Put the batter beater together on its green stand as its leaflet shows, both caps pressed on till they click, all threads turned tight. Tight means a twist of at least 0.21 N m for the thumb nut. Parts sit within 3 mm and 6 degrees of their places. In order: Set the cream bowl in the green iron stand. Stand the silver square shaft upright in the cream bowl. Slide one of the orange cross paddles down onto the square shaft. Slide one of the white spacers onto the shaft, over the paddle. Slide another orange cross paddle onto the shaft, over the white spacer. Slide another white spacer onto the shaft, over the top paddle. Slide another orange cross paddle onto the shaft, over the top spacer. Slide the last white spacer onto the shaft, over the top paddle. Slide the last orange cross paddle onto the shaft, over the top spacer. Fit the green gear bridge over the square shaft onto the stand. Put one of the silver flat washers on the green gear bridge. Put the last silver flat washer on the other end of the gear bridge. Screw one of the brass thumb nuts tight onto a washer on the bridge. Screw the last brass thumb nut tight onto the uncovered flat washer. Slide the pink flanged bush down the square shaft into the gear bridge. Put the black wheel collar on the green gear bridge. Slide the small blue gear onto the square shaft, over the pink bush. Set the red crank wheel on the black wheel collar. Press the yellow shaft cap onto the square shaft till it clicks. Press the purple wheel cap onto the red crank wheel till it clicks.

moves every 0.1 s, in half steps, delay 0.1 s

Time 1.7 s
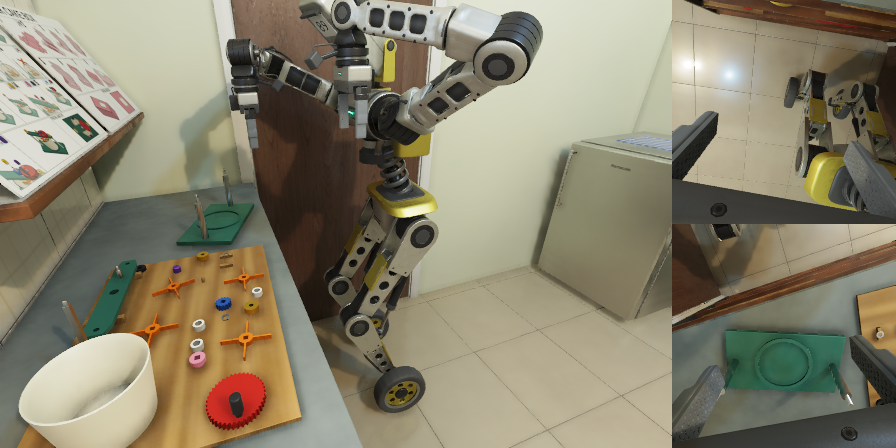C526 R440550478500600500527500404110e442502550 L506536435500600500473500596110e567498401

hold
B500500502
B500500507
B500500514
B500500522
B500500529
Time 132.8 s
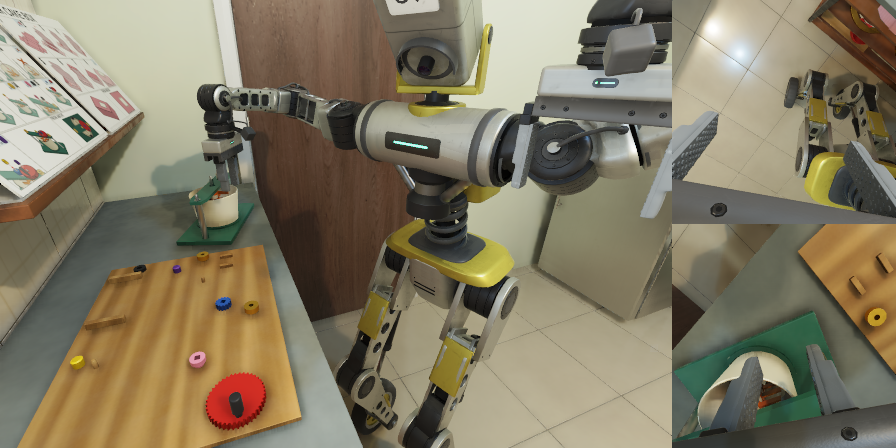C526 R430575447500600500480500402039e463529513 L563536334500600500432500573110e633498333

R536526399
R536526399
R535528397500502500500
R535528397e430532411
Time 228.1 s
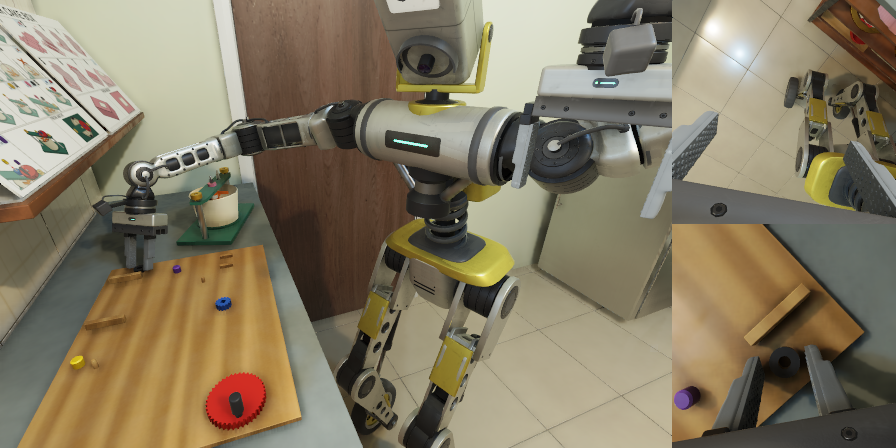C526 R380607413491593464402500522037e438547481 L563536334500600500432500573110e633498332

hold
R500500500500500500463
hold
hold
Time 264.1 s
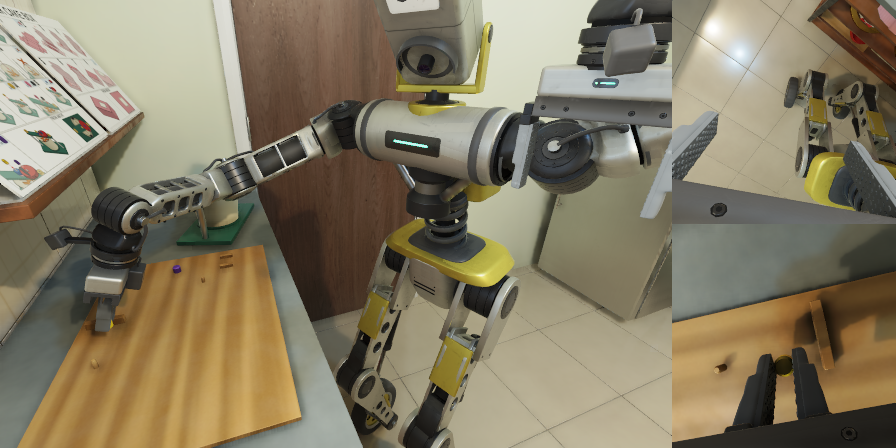C526 R396599366464592488470500595016e436561440 L563536334500600501432499573110e633498332

R516470605
R516466605502498499500
R515464603
R514460601
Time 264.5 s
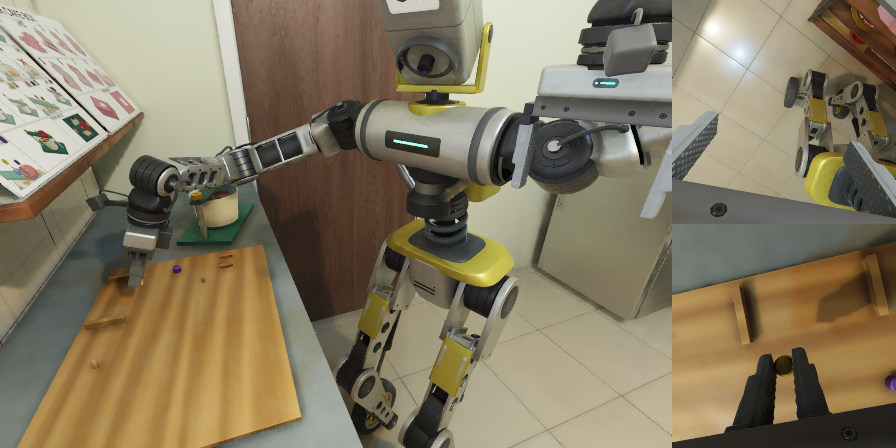C526 R399592388464592488469500595016e435559462 L563536334500600501432499573110e633498332

R513458599
R512458600
R510456601
R507454600
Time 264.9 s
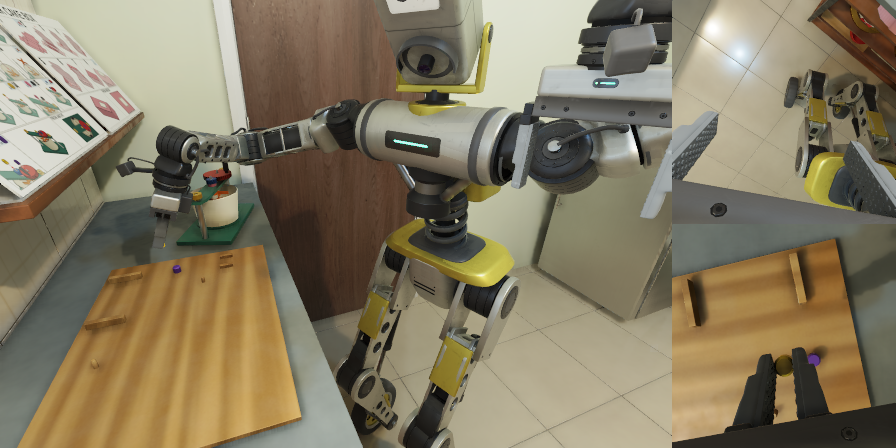C526 R402583409464592489469499595016e439550483 L563536334500600501432500573110e633498332

R506454598499498498500
R508454597
R506454598
R507456600
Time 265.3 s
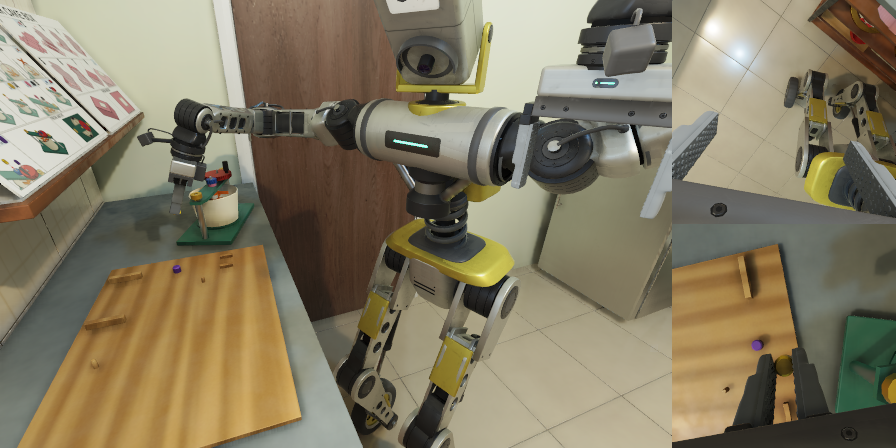C526 R404573430464593488468500595016e450534502 L563536334500600501432500573110e633498332

R505460601
R506464602e590422554
R505470605500498500500e593440546
R506480607
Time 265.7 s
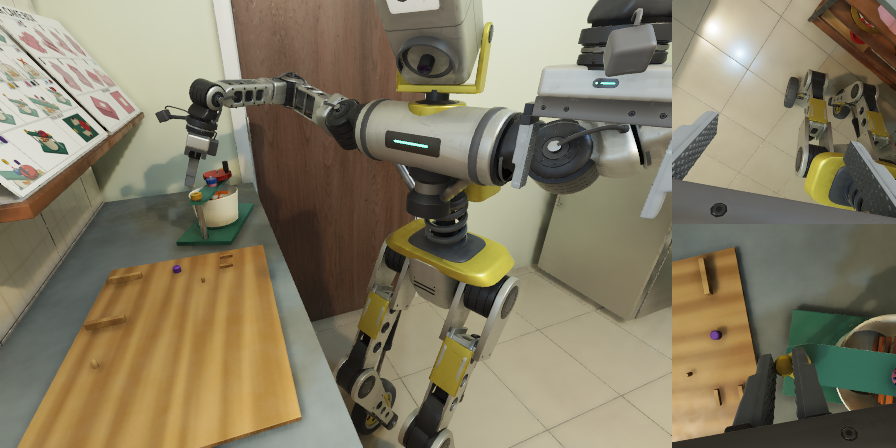C526 R405565452464593488467500595016e470517515 L563536334500600501432500573110e633498332

R506488607
R506498596
R504508582
R503522556
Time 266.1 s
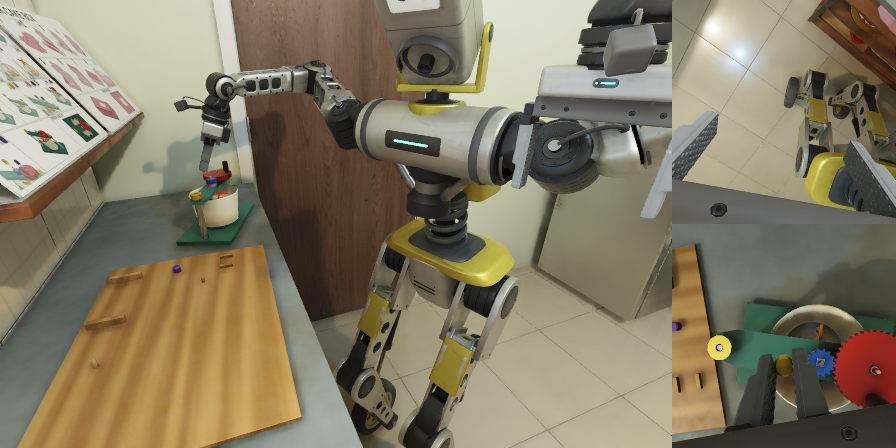C526 R406565474464593487467500594016e485512520 L563536334500600500432500573110e633498332

R502528534
R500520515
hold
hold
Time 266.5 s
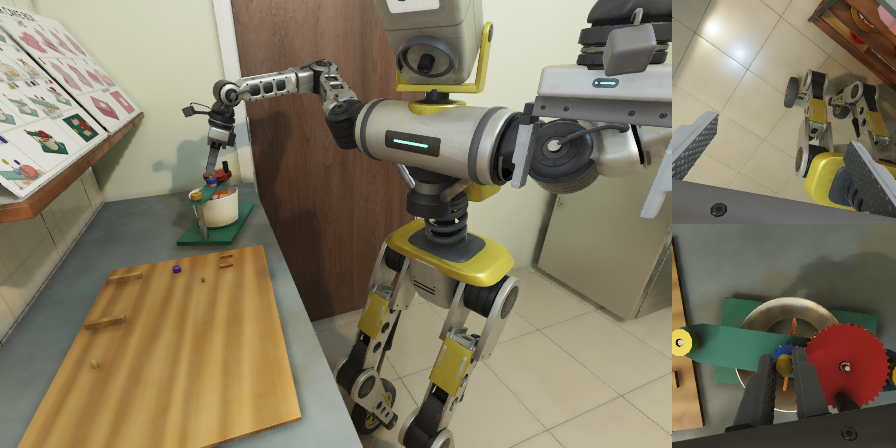C526 R407569477464593488467500594016e488512521 L563536334500600500432500573110e633498332

hold
R497502499
R495506498
R496510500
R498514501
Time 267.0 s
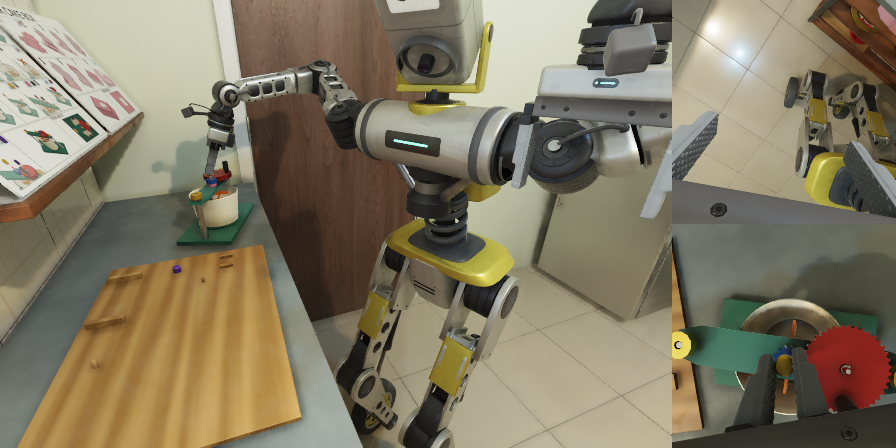C526 R406570477465593488467500594016e487512520 L563536334500600500432500573110e633498332

R500514500
R499512498
R500508500
hold
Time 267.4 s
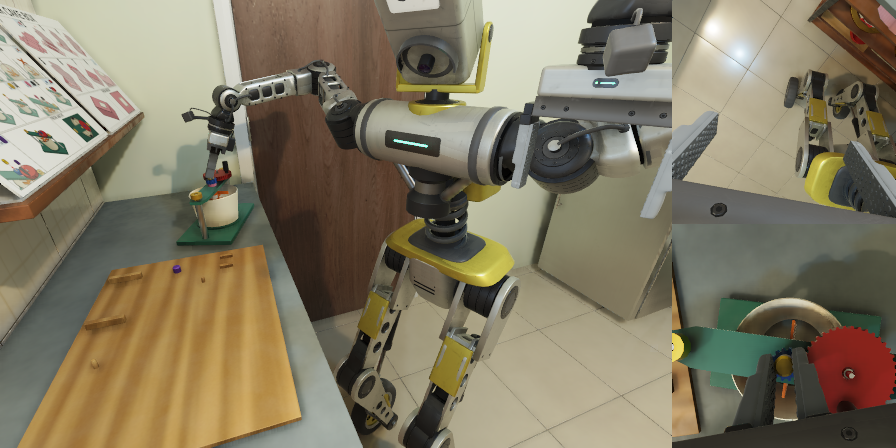C526 R406572477464593488467500594016e487512520 L563536334500600500432500573110e633498332

hold
hold
R500504500500500500510
R500504500500500500509
hold
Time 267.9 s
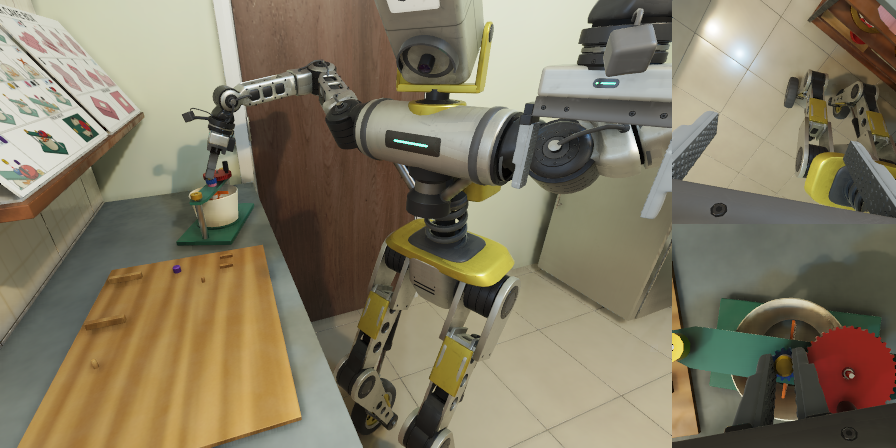C526 R406572477464593488467500594025e487512520 L563536334500600500432500573110e633498332

hold
R499490498
R497474497
R495472498500500500475
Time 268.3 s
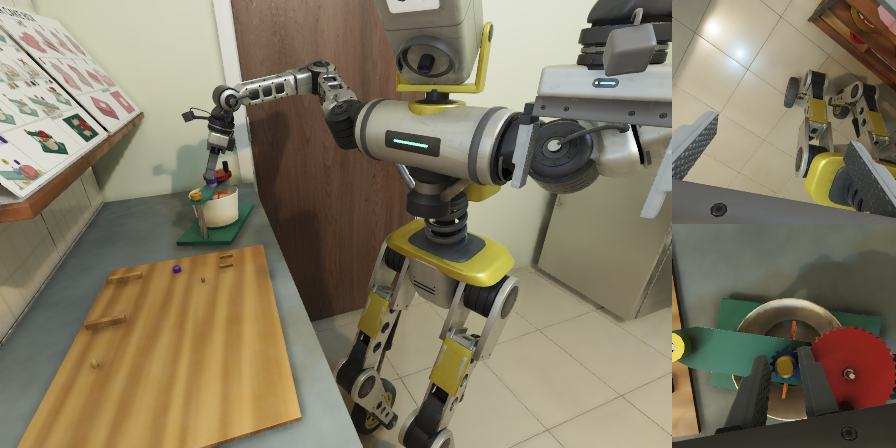C526 R405570476464593488467500594025e487512520 L563536334500600500432500573110e633498332

R497484499
hold
hold
R498504501
R497514499
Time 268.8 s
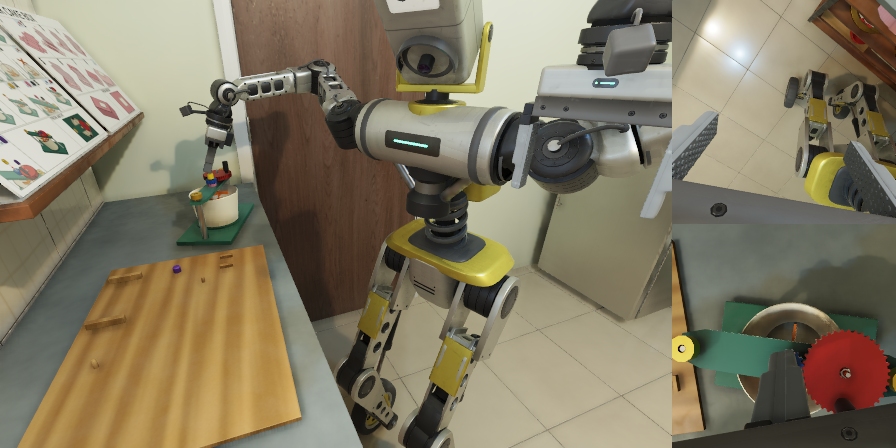C526 R405568476464593488467500594000e486512520 L563536334500600500432500573110e633498332

R497524499
R497530499e491510500
R497534499
hold
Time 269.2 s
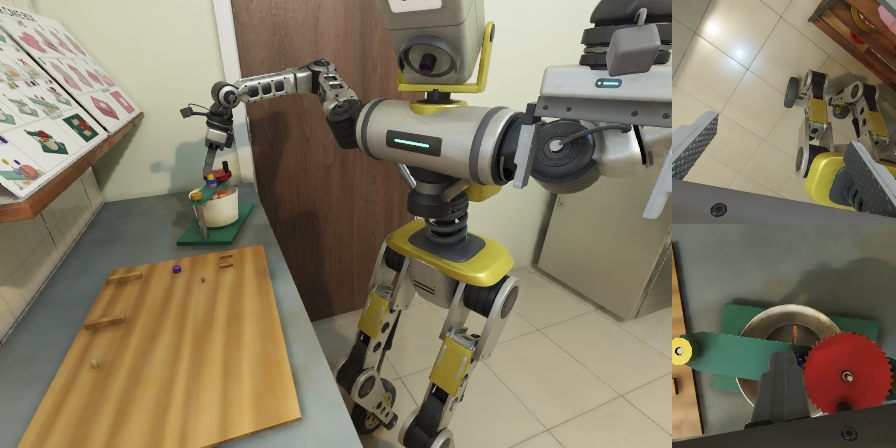C526 R405569476462592487467500595000e486513520 L564536334500600501432499573110e633498332

R498524501
R501510502
R503504503
R503502501
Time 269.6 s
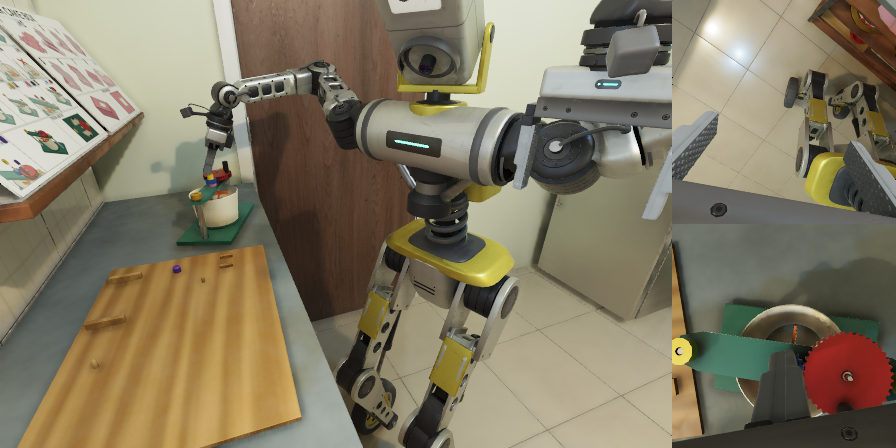C526 R405569476464592487467500594000e486513520 L563536334500600500432500573110e633498332

hold
hold
R501482497
R502464490501500497500
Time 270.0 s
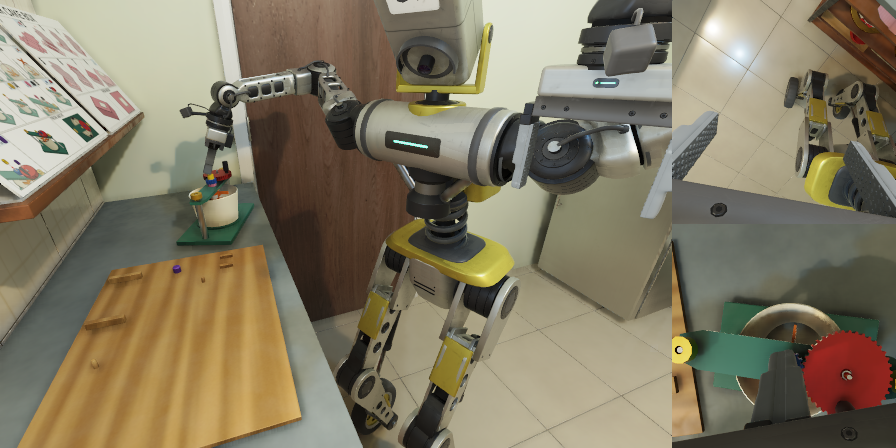C526 R405569476464593488467500594000e486513520 L563536334500600500432500573110e633498332

R501462473503500497500
R502476451501500493500
R503492424502500490500
R505504404505500487528
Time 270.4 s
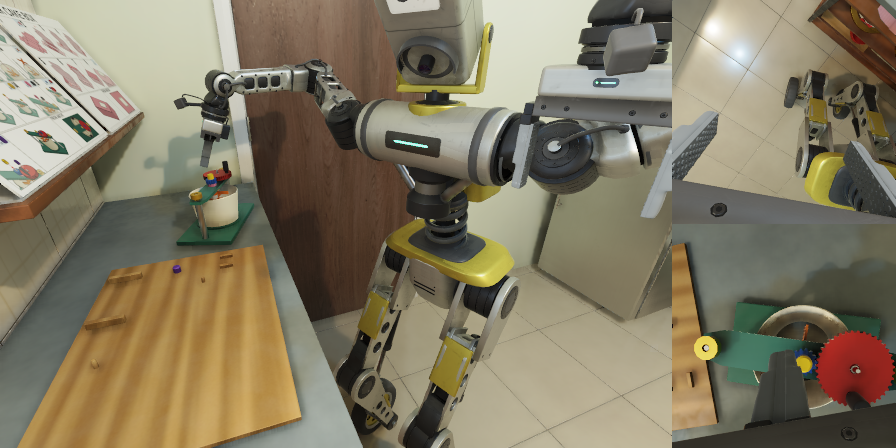C526 R405562469468594489467500595000e479513518 L563536334500600500432500573110e633498332

R507514392504502485500e397546460
R505522393504502485500
R503532398505502487500
R502544401505502487500
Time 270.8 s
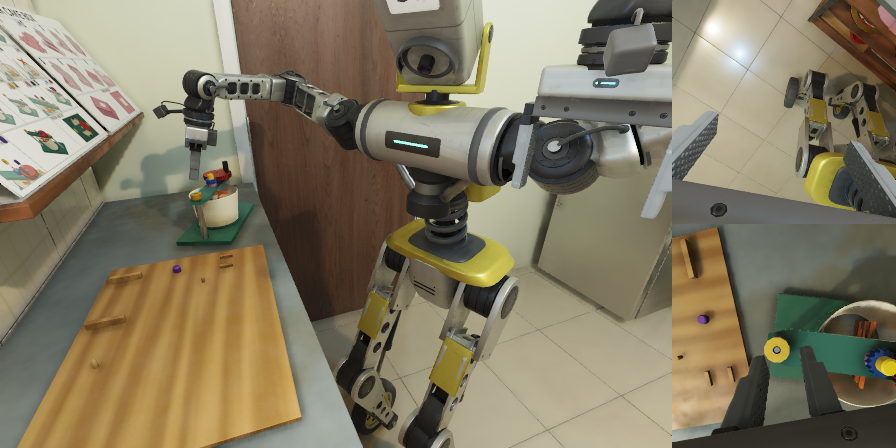C526 R407566446478597493468500595028e456527507 L563536334500600500432500573110e633498332

R502556405504500485500
R500566410504500485500
R494572417504500485500
R490578423505500487500
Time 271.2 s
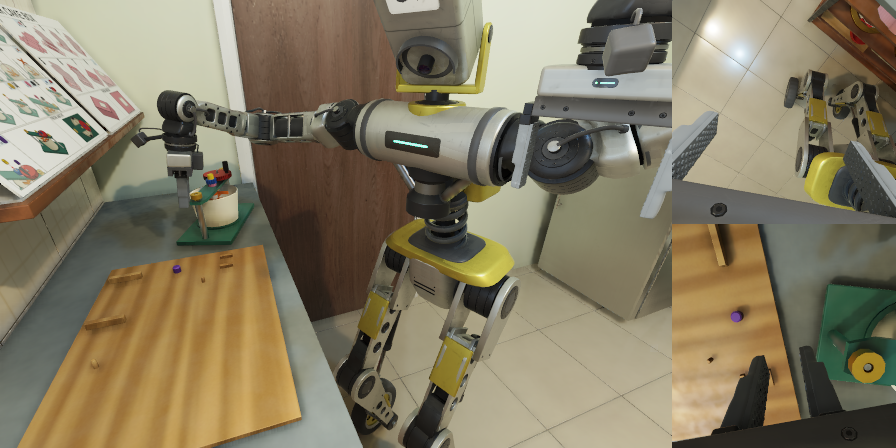C526 R406578427488599496469500595028e441550488 L563536334500600500432500573110e633498332

R489582431505500487500
R487584440503502488500
R489574461502502490500
R494560481
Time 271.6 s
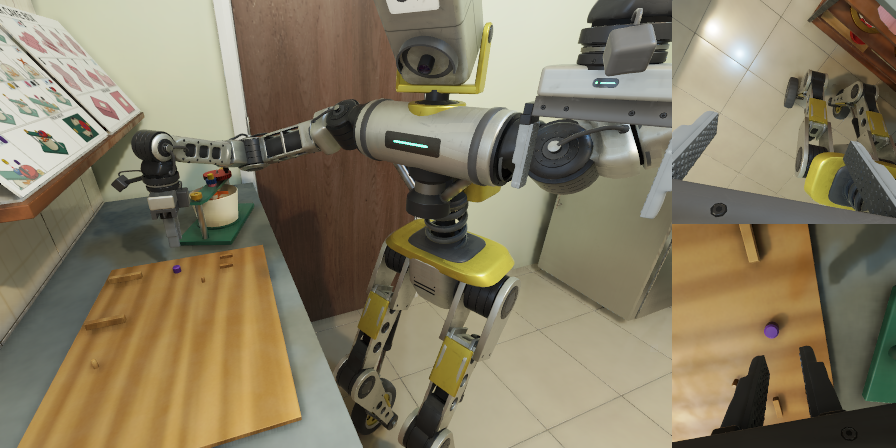C526 R404595413499600500470500595028e438559473 L563536334500600500432500573110e633498332

R498534495
hold
hold
hold
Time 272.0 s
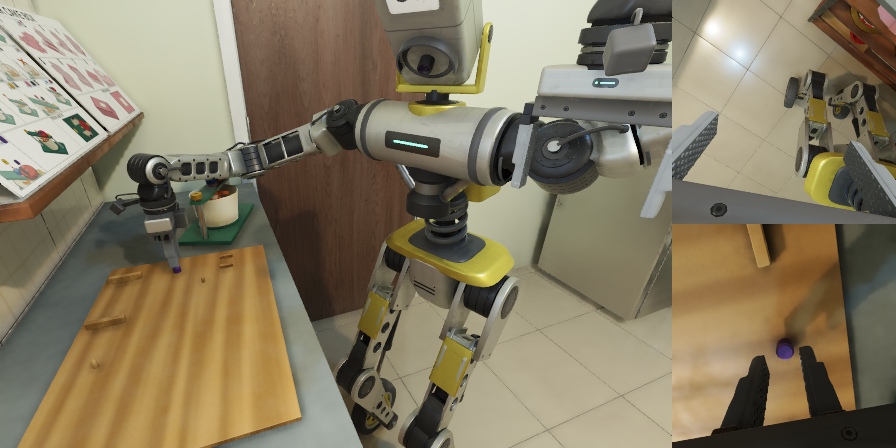C526 R403601412500600500470500595028e438561473 L563536334500600500432500573110e633498332

R500500500
hold
R500506500
R498520501499500498500
R496528502
R498528501
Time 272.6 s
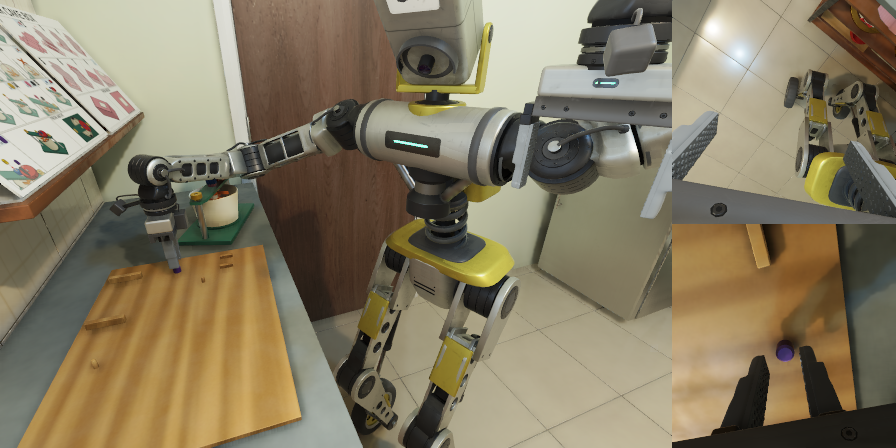C526 R403604412500600500470500595028e439562473 L563536334500600500432500573110e633498332

R500518500
R501508502
hold
hold
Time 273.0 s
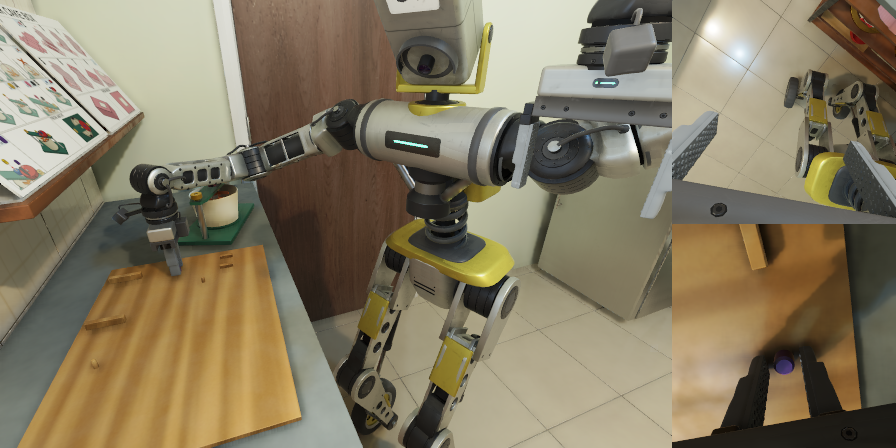C526 R403607412500600500470500595028e439562473 L563536334500600500432500573110e633498332

R500500500500500500472
hold
hold
hold
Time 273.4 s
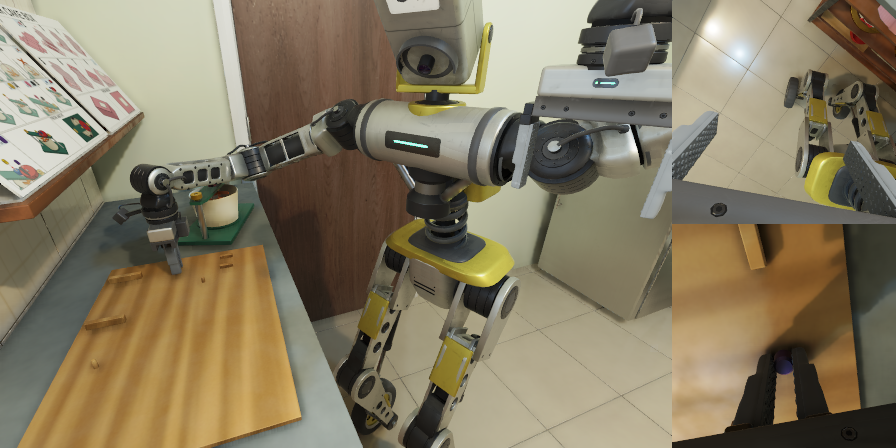C526 R403607412500600500470500595016e439562474 L563536334500600500432500573110e633498332

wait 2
R504478505
R510454513
R522440534
R537438554500498500500
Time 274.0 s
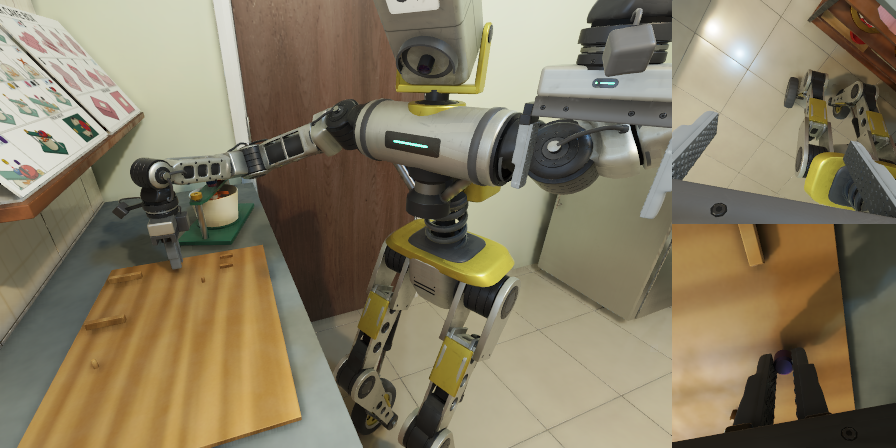C526 R405599415500600499470500595015e439559478 L563536334500600501432500573110e633498332

R545440572
R547442580
R542442584
R535440587501498497500
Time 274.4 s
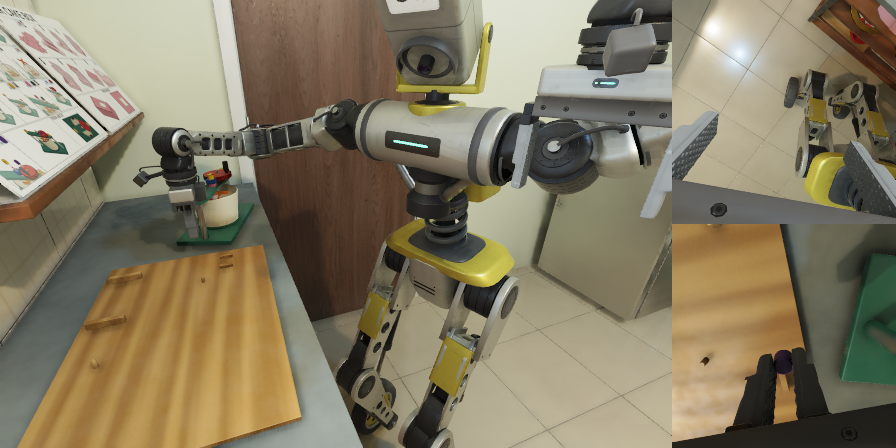C526 R414588429499600499469500595015e446545496 L563536334500600501432500573110e633498332

R525440592
R514442595e575368565
R499446597e578390548
R485450599e570426534
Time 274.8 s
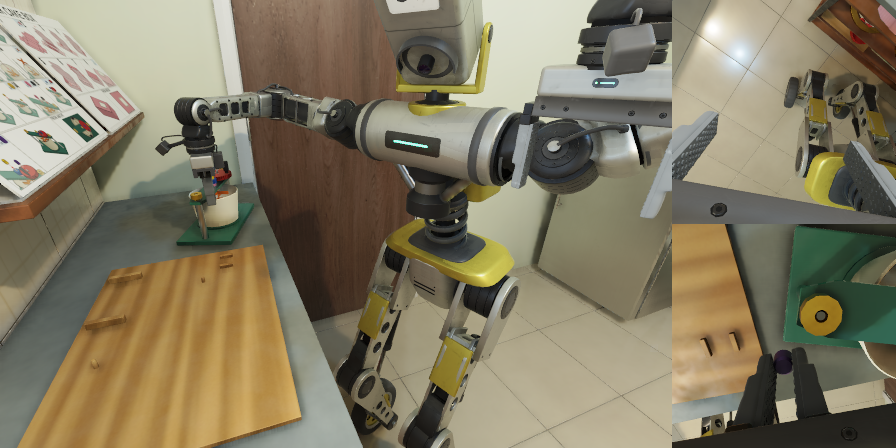C526 R418576449500600500468500595015e461519510 L563536334500600501432500573110e633498332

R474456599500498500500
R467462598
R463470600
R463478600
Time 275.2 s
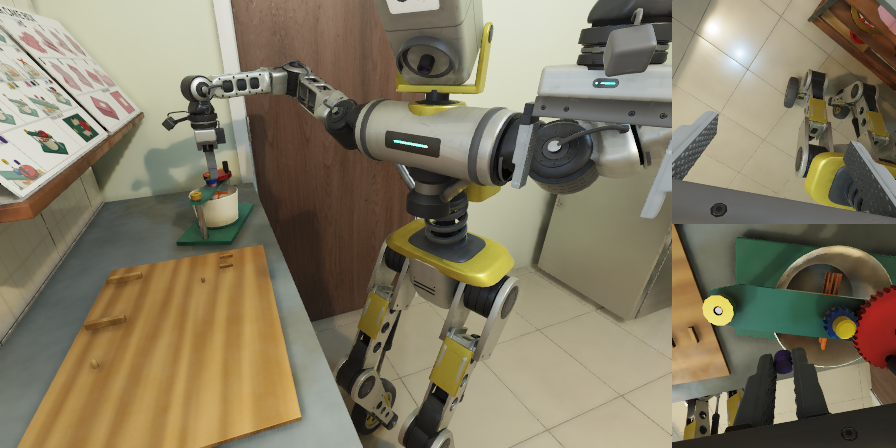C526 R412567470500600499468501595015e471511514 L563536334500600501432500573110e633498332

R471490592
R481502576500498500500
R492518550
R497528528
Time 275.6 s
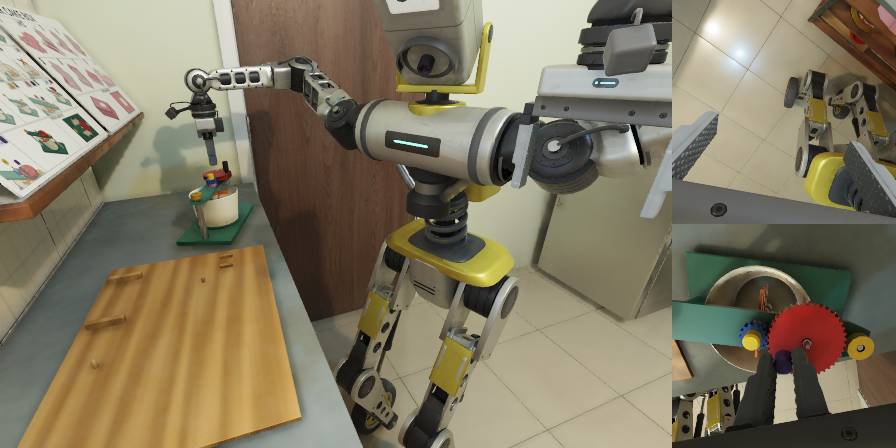C526 R407565488501600499467502594015e474510515 L563536334500600500432500573110e633498332

R500522511
hold
hold
R500500500
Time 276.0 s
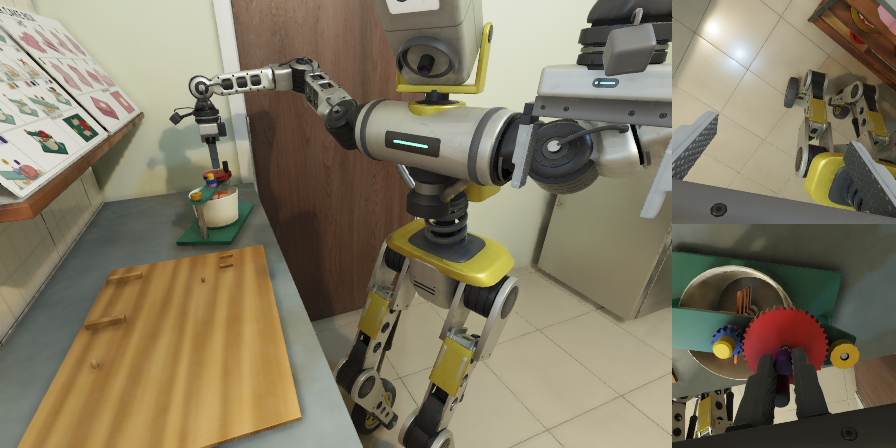C526 R407569490500600499467501594015e475510515 L563536334500600500432500573110e633498332

R500502500
R498504501
R498506501
R498510501
R500514500
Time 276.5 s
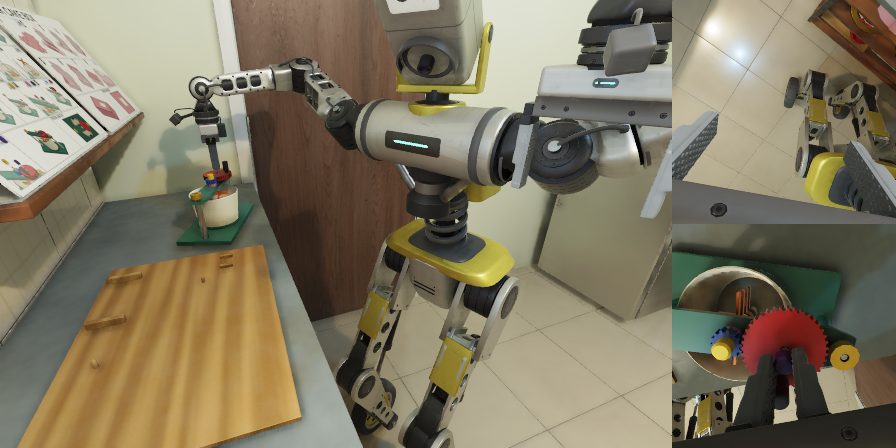C526 R407570491500600499467501594015e474510515 L563536334500600500432500573110e633498332

R500514500
R499514498
R499508498
hold
